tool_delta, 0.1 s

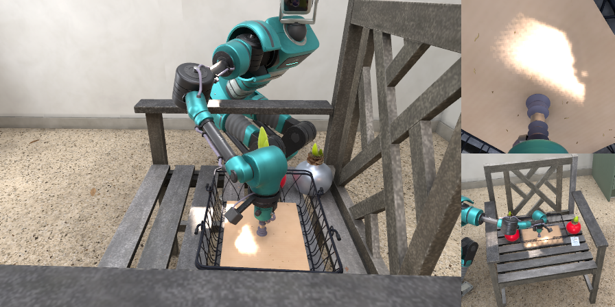R 69 485 506, 0 100 0, -84 0 55, 40. Camera 489, 0 48 88, 100 0 0

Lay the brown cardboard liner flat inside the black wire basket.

R500501497500500500500
